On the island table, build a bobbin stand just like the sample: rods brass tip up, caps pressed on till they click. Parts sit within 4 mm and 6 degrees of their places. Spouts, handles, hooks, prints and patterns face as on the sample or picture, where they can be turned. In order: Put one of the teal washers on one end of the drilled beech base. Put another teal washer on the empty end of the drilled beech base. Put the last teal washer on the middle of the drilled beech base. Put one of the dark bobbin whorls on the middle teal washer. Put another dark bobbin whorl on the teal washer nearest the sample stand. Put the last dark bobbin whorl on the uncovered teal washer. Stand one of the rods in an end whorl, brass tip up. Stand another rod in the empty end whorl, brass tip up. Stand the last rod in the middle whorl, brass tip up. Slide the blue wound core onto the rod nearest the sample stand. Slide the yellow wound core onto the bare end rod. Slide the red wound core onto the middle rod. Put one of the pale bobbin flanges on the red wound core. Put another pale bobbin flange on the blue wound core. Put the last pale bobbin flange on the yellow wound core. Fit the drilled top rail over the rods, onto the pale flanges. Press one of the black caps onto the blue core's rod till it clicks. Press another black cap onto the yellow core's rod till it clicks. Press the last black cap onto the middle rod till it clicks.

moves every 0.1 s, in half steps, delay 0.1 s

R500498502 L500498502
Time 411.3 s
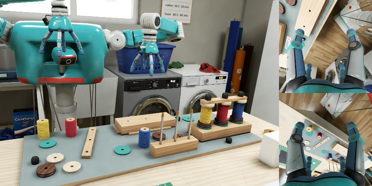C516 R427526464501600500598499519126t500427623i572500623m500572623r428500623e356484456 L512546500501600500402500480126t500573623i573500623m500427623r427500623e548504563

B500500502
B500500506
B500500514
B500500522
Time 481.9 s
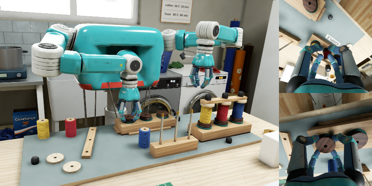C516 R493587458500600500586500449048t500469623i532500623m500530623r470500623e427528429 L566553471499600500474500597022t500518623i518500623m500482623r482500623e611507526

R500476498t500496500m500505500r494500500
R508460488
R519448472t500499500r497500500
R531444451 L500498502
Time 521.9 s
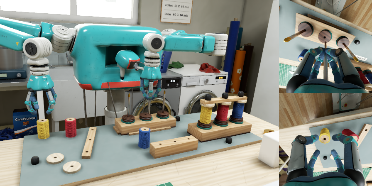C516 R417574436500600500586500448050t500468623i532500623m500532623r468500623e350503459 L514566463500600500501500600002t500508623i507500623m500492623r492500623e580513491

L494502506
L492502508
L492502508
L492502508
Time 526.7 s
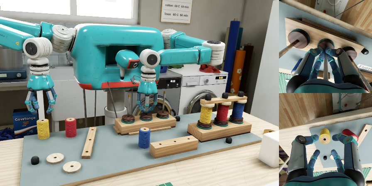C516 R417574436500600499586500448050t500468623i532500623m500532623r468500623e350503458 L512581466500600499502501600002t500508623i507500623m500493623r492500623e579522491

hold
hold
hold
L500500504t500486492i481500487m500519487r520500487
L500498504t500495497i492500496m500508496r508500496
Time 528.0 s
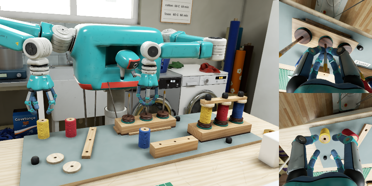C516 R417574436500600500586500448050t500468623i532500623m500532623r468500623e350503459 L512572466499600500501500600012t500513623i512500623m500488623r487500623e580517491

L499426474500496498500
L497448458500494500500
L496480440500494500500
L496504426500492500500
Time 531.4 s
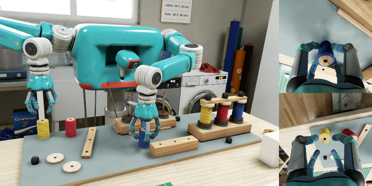C516 R417574436500600500586500448050t500468623i532500623m500532623r468500623e350503459 L511591426500600500486500599039t500526623i526500623m500474623r475500623e554526482

Lt500497499i494500498m500506498r507500498
Lt500488495i482500492m500518492r519500491
Lt500480490i471500484m500529484r529500483
Lt500478488i469500481m500531481r532500480
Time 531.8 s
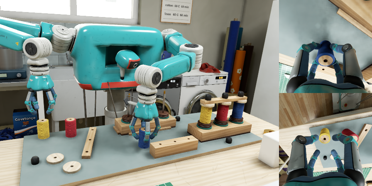C516 R417574436500600500586500448050t500468623i532500623m500532623r468500623e350503459 L511590426500600500486500599035t500525623i524500623m500477623r477500624e554526482

Lt500479489m500530482r531500481
hold
hold
L498490502
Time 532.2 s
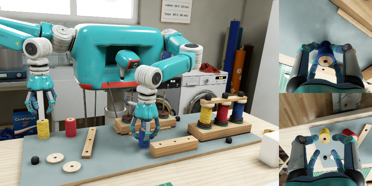C516 R417574436500600500586500448050t500468623i532500623m500532623r468500623e350503459 L511591426500600500486500599032t500523622i523500622m500478623r478500623e554526482

L500482504
L506470512
L511460522
L519452536
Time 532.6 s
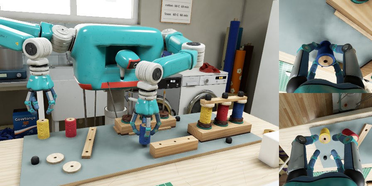C516 R417574436500600500586500448050t500468623i532500623m500532623r468500623e350503459 L511586427500600500486500599032t500523622i523500622m500478623r478500623e556524482

L527444551
L532438563
L534436569
L536434571
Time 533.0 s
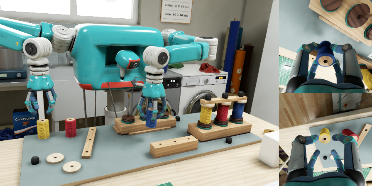C516 R417574436500600500586500448050t500468623i532500623m500532623r468500623e350503459 L517574439500600499486501599032t500523622i523500622m500478623r478500623e569518486

L536434571
L536434571
L536434571
L534436569
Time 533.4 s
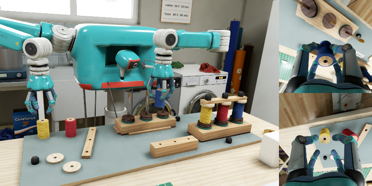C516 R417574436500600500586500448050t500468623i532500623m500532623r468500623e350503459 L525560454500600499486501599032t500523622i523500622m500478623r478500623e584510493

L532438567
L529446559
L525456549
L517472532
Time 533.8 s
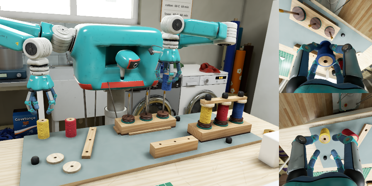C516 R417574436500600500586500448050t500468623i532500623m500532623r468500623e350503459 L532548468500600499486501599032t500523622i523500622m500478623r478500623e594503502

L510486518
L504494510
hold
hold
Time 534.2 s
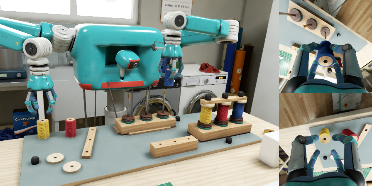C516 R417574436500600500586500448050t500468623i532500623m500532623r468500623e350503459 L534545472500600500486500599032t500523622i523500622m500478623r478500623e597501506

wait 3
Li471500483
hold
hold
L498498502
L496502504
L494504506
L492506506
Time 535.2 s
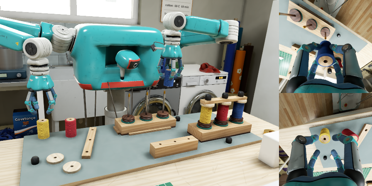C516 R417574436500600500586500448050t500468623i532500623m500532623r468500623e350503459 L533546472500600500486500599032t500523622i523500622m500478623r478500623e597501506

L492506506
L494504506
L494504506
L494506504
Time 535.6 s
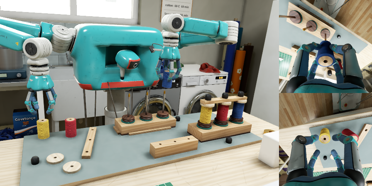C516 R417574436500600500586500448050t500468623i532500623m500532623r468500623e350503459 L532548473500600500486500599032t500523622i523500622m500478623r478500623e596502505

L494506504
L494504506
L494504506
L494506506
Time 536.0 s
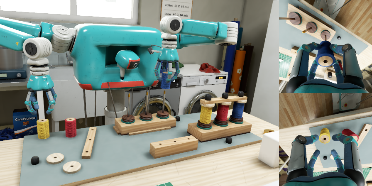C516 R417574436500600500586500448050t500468623i532500623m500532623r468500623e350503459 L531549474500600500486500599032t500523622i523500622m500478623r478500623e596502504

L496506504
L498506502
L498506502
L498506502
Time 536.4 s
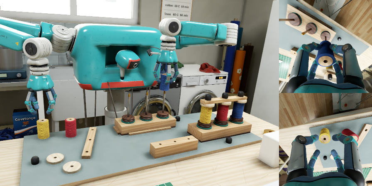C516 R417574436500600500586500448050t500468623i532500623m500532623r468500623e350503459 L530552474500600500486500599032t500523622i523500622m500478623r478500623e595504504

L500508502
L500508502
L498508502
L498508502
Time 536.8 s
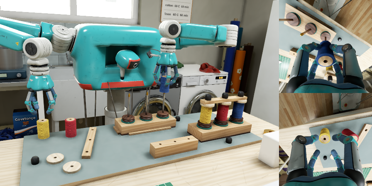C516 R417574436500600500586500448050t500468623i532500623m500532623r468500623e350503459 L530554474500600500486500599032t500523622i523500622m500478623r478500623e595505503

L498506502
hold
hold
hold
L500506502
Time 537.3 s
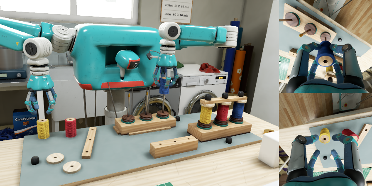C516 R417574436500600500586500448050t500468623i532500623m500532623r468500623e350503459 L530555474500600500486500599032t500523622i523500622m500478623r478500623e595506503

L500518502
L500534502
L500548502
L500556502
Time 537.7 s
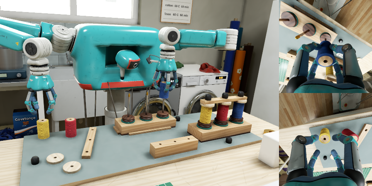C516 R417574436500600500586500448050t500468623i532500623m500532623r468500623e350503459 L530561474500600500486500599032t500523622i523500622m500478623r478500623e596509503

L500556502500500502500
L498548504
L498536504
L498524502
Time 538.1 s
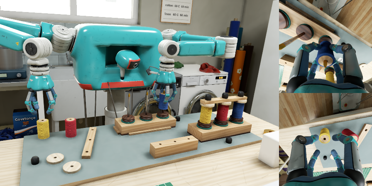C516 R417574436500600500586500448050t500468623i532500623m500532623r468500623e350503459 L530573474500600500486500599032t500523622i523500622m500478622r478500623e596516503

L498514502t500485493i477501489m500523488r524501487
L498506504t500495498i492500497m500509497r509500497
Lt500501500i501500500m500499500r499500500
L498498502t500502500i502500500m500498500r498500500
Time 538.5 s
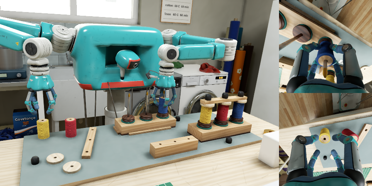C516 R417574436500600500586500448050t500468623i532500623m500532623r468500623e350503459 L530577474500600500486500599034t500524622i524500623m500477623r477500623e596519503

Lt500503500i503500500m500497500r497500500
Lt500504500i504500500m500497500r497500500
Lm500497500r497500500
Lt500501500i502500500
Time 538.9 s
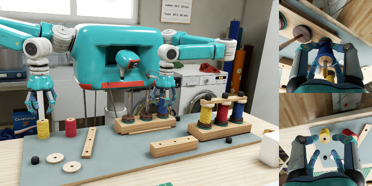C516 R417574436500600500586500448050t500468623i532500623m500532623r468500623e350503459 L530577474499600500486500599041t500528623i527500623m500473623r473500623e596519503

Li501500500m500497500r497500500
L500494502t500501500i501500500
R496502500 L500486502m500498500r498500500
R494506498 L500474500t500505500i505500500m500496500r496500500
R496508500 L502452502t500507501i507500500m500493500r493500500
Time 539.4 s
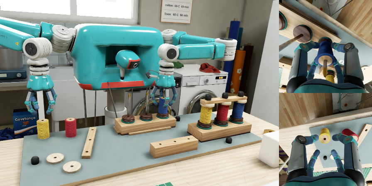C516 R416575436500600500586500448050t500468623i532500623m500532623r468500623e350503459 L530576475499600500486500599045t500529623i529500623m500470623r470500623e596518503

R498508500 L506432502500498498500i507500500
L518420504500494498500
R500500502 L534414509500492500500t500502500
L554424515500488500500
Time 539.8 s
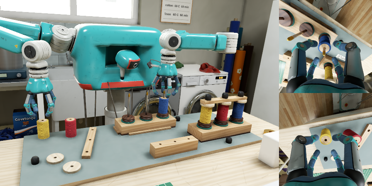C516 R416577435500600500586500448050t500468623i532500623m500532623r468500623e350503459 L532562475500600500484500599058t500536623i536500623m500464623r464500623e597510505

L572442520500484500500
L583460522500480500500
L591474524500478500500
L595494524502476500500e544490591
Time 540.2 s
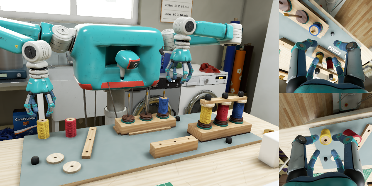C516 R416577435500600500586500448050t500468623i532500623m500532623r468500623e350504458 L544550478499600500474500597060t500537623i537500623m500464623r464500623e607503519

L597510524502476498500
L595522524500476498500
L593528524500478500500
L595534524500478500500
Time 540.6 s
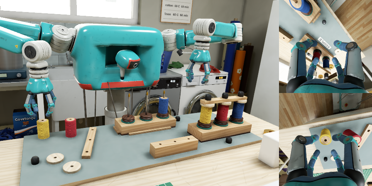C516 R416577435500600500586500448050t500468623i532500623m500532623r468500623e350504458 L568551484500600500455500589060t500537623i537500623m500464623r463500623e615502539

L593536524500478500500
L591536524500478500500
L587534522500478498500
L578530520500480498500
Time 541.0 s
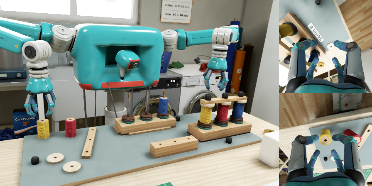C516 R416577435500600500586500448050t500468623i532500623m500532623r468500623e350504458 L587558489499600500442499582060t500537623i537500623m500464623r463500623e618503556

L562524516500484500500
L544516511500490500500
L526508507500494500500
L512502504
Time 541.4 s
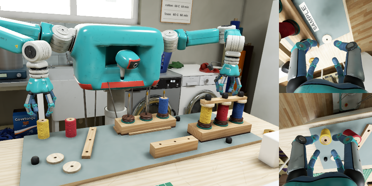C516 R416577435500600499586500448050t500468623i532500623m500532623r468500623e350504458 L604565493499600500431499573060t500537623i537500623m500464623r463500623e618504563

hold
hold
hold
R500506500
R500518500
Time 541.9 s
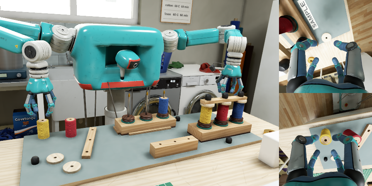C516 R416577435500600499586500448050t500468623i532500623m500532623r468500623e350504458 L605565494499600500430500572060t500537623i537500623m500464623r463500623e618504564

R500534500
R500546498
R500546498
R500538500
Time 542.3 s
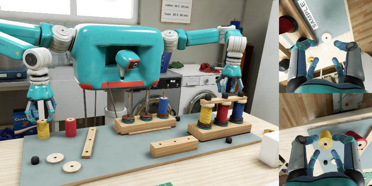C516 R416584435500600500586500448050t500468623i532500623m500532623r468500623e351508457 L605565494499600500430500572060t500537623i537500623m500464623r463500623e618504564

R500526502
R498514502
R500506502
hold
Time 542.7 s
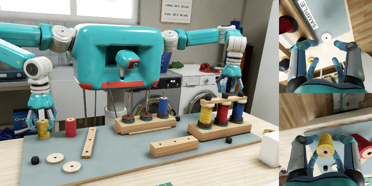C516 R416591435500600500586500448050t500468623i532500623m500532623r468500623e351511455 L605565494499600500431500572060t500537623i537500623m500464623r463500623e618504564

hold
Rt500504500i496500500m500497500r503500500
Ri495500500m500496500r504500500
Rt500504500
Rt500504500i495500500m500496500r504500500
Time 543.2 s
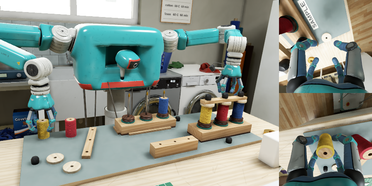C516 R416591435500600500586500448046t500471623i530500623m500530623r470500623e352512455 L605565494499600500431500572060t500537623i537500623m500464623r463500623e618504564

Rt500504500i495500500m500496500r504500500
Rt500504500i495500500m500496500r504500500
Rt500504500i495500500m500496500r504500500
Rt500499500i499500500m500496500r504500500
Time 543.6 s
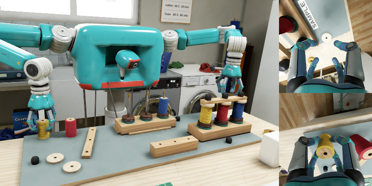C516 R416591435500600500586500448038t500475623i525500623m500526623r474500623e352512455 L605565494499600500431500572060t500537623i537500623m500464623r463500623e618504564

Rt500504499i494500498m500495499r505500499
Rt500513495i482500492m500483493r517500493
Rt500521490i471500484m500474486r527500486
Rt500516492i477500488m500478489r522500489
Rt500515493m500479490
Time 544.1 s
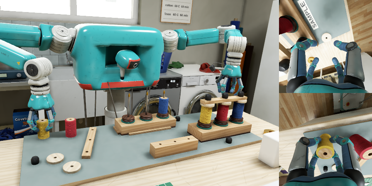C516 R416591435500600499586500448034t500477623i523500623m500524623r476500623e352512455 L605565494499600500431500572060t500537623i537500623m500464623r463500623e618504564

Ri478500489
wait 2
R498490500
R500480502
R504464502
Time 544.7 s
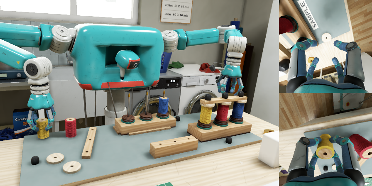C516 R416590435500600500586500448033t500477623i522500623m500523622r476500622e351511455 L605565494499600500430499572060t500537623i537500623m500464623r463500623e618504564

R510450504
R526438507
R544430511
R562432518
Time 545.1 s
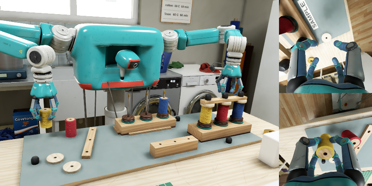C516 R420579436500600499586500448033t500477623i522500623m500523622r476500622e352508455 L605565494500600500430500572060t500537623i537500623m500464623r463500623e618504564

R577438522t500516493i477500488m500478489r522500489
R587446522t500518491i474500486m500475487r525500487e570512434
R591452522t500520489i471500483m500472484r528500484e586508432
R593458524t500521489i470500482m500471483r529500483
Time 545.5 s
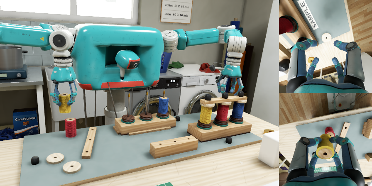C516 R438566440500600500586500448033t500477623i522500623m500523622r476500622e364509444 L605565494500600500431500572060t500537623i537500623m500464623r463500623e618504564

R593462524500498500500
R595462524t500515493i477500488m500479489r521500489
R595462524t500514493i478500489m500480490r520500490
R593462526
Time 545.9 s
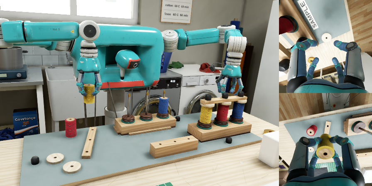C516 R460558446500600500586500449033t500477622i522500623m500523622r476500622e386510431 L605565494500600500430500572060t500537623i537500623m500464623r463500623e618503564

R593462526r521500490
R593462526
R591464524500500500500
R581468522
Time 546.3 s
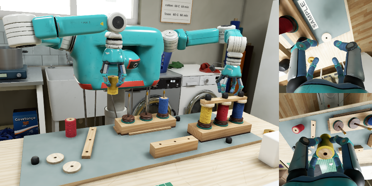C516 R481550451500600500586500449033t500477622i522500623m500523622r476500622e411507427 L605565494500600500430500572060t500537623i537500623m500464623r463500623e618503564

R564474518
R542484513
R524494509
R512498504
